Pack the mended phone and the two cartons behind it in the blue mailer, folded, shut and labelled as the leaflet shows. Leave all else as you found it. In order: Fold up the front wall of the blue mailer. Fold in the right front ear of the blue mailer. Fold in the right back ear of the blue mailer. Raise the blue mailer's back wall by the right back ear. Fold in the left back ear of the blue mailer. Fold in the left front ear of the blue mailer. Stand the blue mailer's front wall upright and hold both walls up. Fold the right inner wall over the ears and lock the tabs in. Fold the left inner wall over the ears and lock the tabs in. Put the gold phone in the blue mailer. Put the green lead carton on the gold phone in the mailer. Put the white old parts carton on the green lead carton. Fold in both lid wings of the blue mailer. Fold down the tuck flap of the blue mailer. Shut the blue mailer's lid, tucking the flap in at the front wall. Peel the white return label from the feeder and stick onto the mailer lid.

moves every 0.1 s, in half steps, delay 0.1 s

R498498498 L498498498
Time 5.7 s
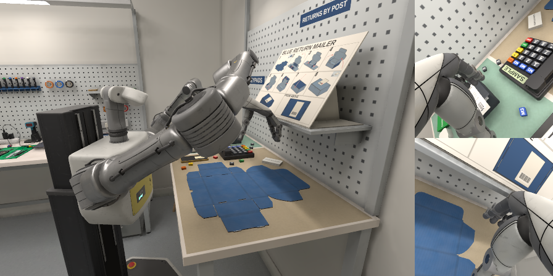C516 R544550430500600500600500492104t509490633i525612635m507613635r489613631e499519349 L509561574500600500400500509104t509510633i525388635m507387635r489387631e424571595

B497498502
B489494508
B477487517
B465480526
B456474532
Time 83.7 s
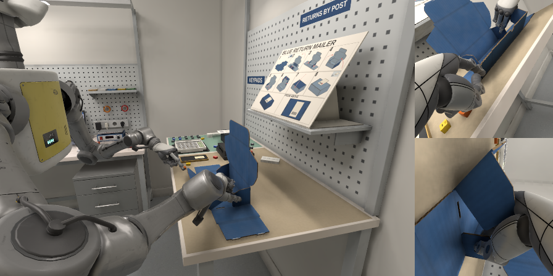C516 R524596408575558531466494594000t517543633i518555636m507549567r489547560e453547296 L463604476535592481418540542000t527414602i531381631m505457570r489459563e346595518

Rt503528487 L543478502500500502500
Rt503528487 L544464508503502504500
Rt503528487 L545462501504504507500
Rt503528487 L544466487504504509500
Rt503528487 L542468473506504509500
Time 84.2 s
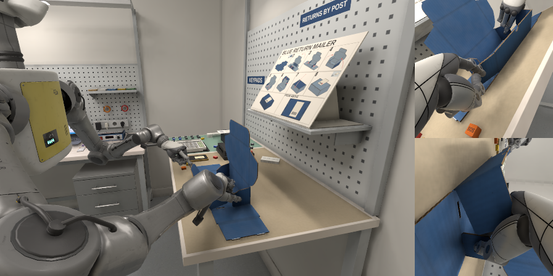C516 R524596408575559531466494594000t517543633i518555636m507549567r489547560e453547296 L474597476530594483417535544000t527414602i531383632m505457570r489459563e364593523

Rt503528487 L535472458506504509500
Rt503528487 L526478446506506511500i500497499e580498480
Rt503528487 L512490435507506513500
Rt503528487 L496504427507506513500
Rt503528487 L481518436506506511500i501497499
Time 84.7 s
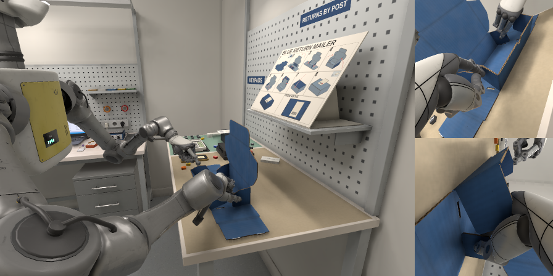C516 R524596408575559531466494594000t517543633i518555636m507549567r489547560e453547296 L479593464521597487417525549000t527414602i530382631m505457570r489459563e382593518

Rt503528487 L474528452504504507500i502498499
Rt503528487 L486504472503502504500
Rt503528487 L510466490
Rt503528487 L529444513497496495500i501501500
Rt503528487 L536452536494488489500
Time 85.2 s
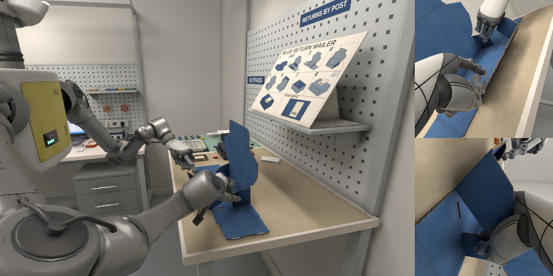C516 R524596408575558531466494594000t517543633i518555636m507549567r489547560e453547296 L478592455517598489417520552000t527414602i532379630m505457570r489459563e387593515

Rt503528487 L532472557490480482500i500502501
Rt503528487 L526492568489474478500i499501501
Rt503528487 L522506571489474476500
Rt503528487 L520510569491474475500
Rt503528487 L514508550494480481500
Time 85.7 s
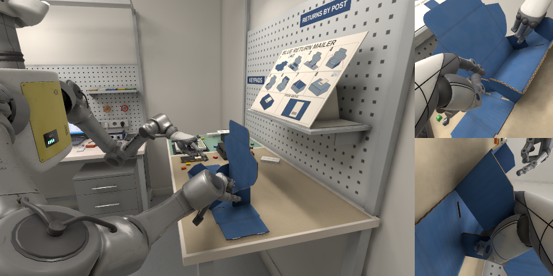C516 R524596408575559531466494594000t517543633i518555636m507549567r489547560e453547296 L486587470536592486414538533000t527414602i531381631m505457570r489459563e376596514

Rt503528487 L507504523
Rt503528487 L503502504500498498500
Rt503528487
Rt503528487 Lt500499499i496502501r500501503
Rt503528487 Lt497511511i495490496r499500505
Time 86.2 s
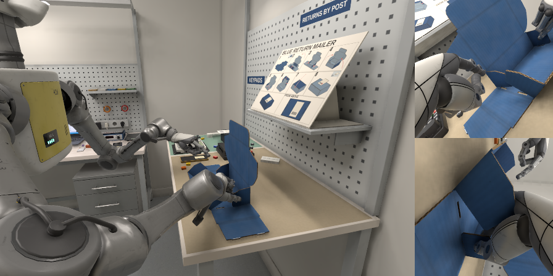C516 R524596408575559531466494594000t517543633i518555636m507549567r489547560e453547296 L487588475542590486414544526000t527414602i531381631m505457570r489460563e373598512

Rt503528487 Lt496515516i496490496r498500505
Rt503528487 Lt496516516i499491496r498500505
Rt503528487 Lt496518514i500495497r498500505
Rt503528487 Lt496519513i500496498r499500505
Rt503528487 Lt496521511i500496498r500499505
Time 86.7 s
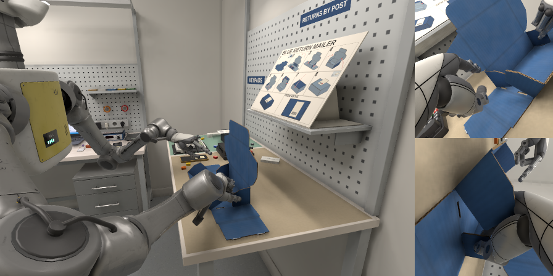C516 R524596408575559531466494594000t517543633i518555636m507549567r489547560e453547296 L487588475542590486414544526010t521439625i526370627m505457569r486460573e373598512

Rt503528487 Lt496522509r500499505
Rt503528487 Lt496523507i500496497r500499505
Rt503528487 Lt496523505r500499506
Rt503528487 Lt496524503r501498506
Rt503528487 Lt496524501r501498506
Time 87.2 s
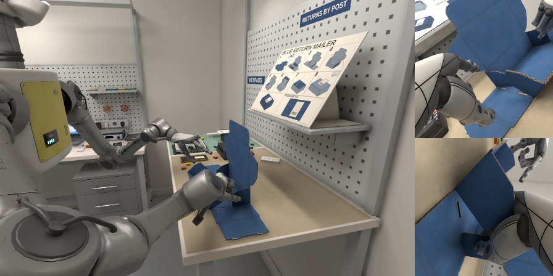C516 R524596408575559531466494594000t517543633i518555636m507549567r489547560e453547296 L487588475542590486414544526048t514476636i526367625m505457569r487458582e373598512

Rt503528487 Lt496525499r500498506
Rt503528487 Lt496525497r500497506
Rt503528487 Lt497524494r500497506
Rt503528487 Lt497523492r500497506
Rt503528487 Lt498519492r500497505
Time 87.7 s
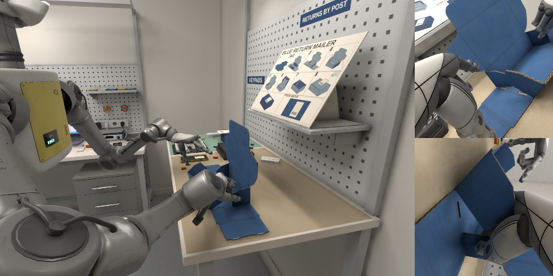C516 R524596408575559531466494594000t517543633i518555636m507549567r489547560e453547296 L487588475542590486414544526083t509511632i526367625m505457569r487454591e373598512

Rt503528487 L500500498t498513494r501496505
Rt503528487 Lt499508496r501496505
Rt503528487 Lr500496505
Rt503528487 Lt500504498r499496505
Rt503531485i507466481 L502500500496498501500i501494496r499492508
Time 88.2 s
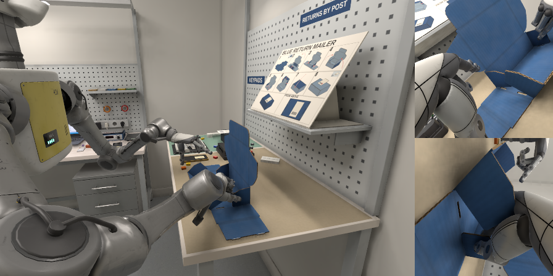C516 R524596408575559531466494594000t517543633i518555636m507549567r489547560e453547296 L487588475542590486414544526101t506529624i526367625m505457569r488448599e373598512

Rt504532484i508465480 L505502497483492507500r498492507
R499520496t504532484 L509504494472488514500i501494496r500491507
Rt504532484i508465479 L513504493468486514500i501495496r501493506
Rt504532484 L511504494468484514500i501495496r501495505
Rt504532484 L511504494466484515500i500495495r501497504
